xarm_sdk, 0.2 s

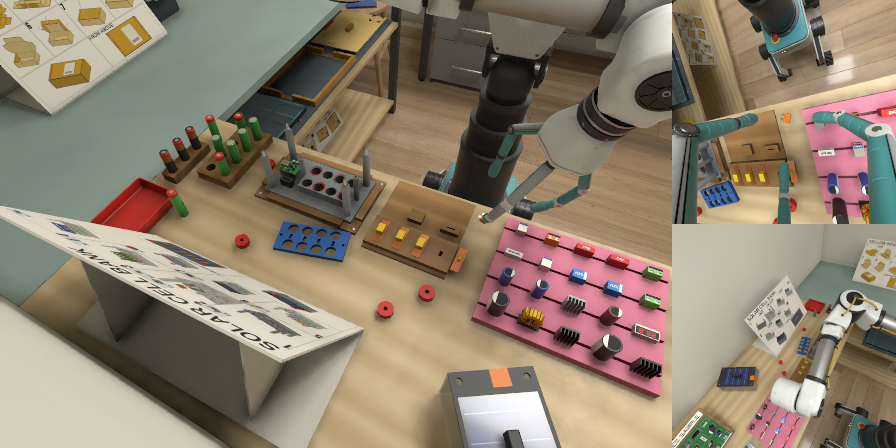R 451 71 901, -14 -30 -94, 71 63 -31, 84, tips 0 -47 200, 44 25 200, -42 24 199. Base. Camera 939 54 1409, -52 -32 -79, -45 89 -7
arm.set_servo_cartesian([450.8, 71.3, 900.9, -162.0, 7.2, 134.2])
arm.set_gripper_position(410)
arm.move_thumb(0.0, -46.6, 199.5)
arm.move_index(44.0, 25.2, 199.7)
arm.move_middle(-41.8, 24.4, 199.4)
base.move(0.0, 0.0, 0.0)

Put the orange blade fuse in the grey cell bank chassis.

arm.set_servo_cartesian([452.0, 74.8, 894.2, -154.4, 4.4, 146.9])
arm.set_gripper_position(311)
arm.move_thumb(0.0, -34.6, 178.5)
arm.move_index(34.0, 19.2, 189.7)
arm.move_middle(-31.8, 18.4, 183.4)
base.move(0.1, -0.1, 0.0)
